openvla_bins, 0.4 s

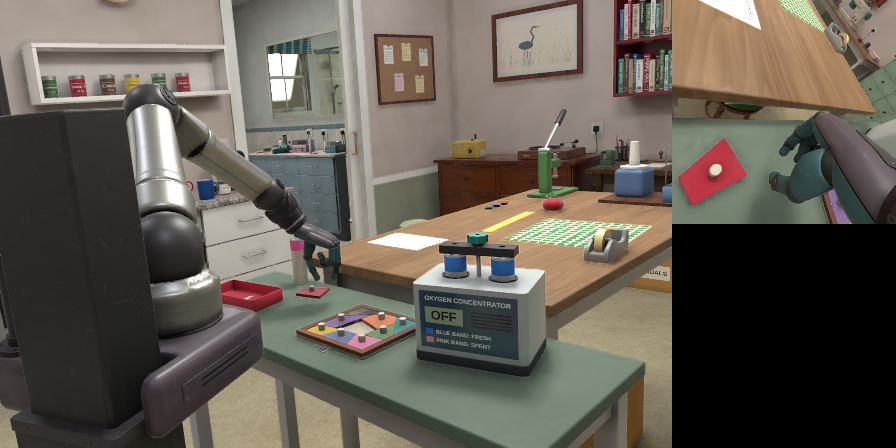R -26 120 1395, 8 98 19, 99 -9 6, 12, tips 15 28 124, 15 66 125, 6 43 74, -10 40 66, -22 39 60. Camera 451, -8 -98 -19

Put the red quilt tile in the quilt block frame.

107 130 162 128 126 129 33 128 128 128 128 128 128 128 128 128 128 128 128 128 128 128
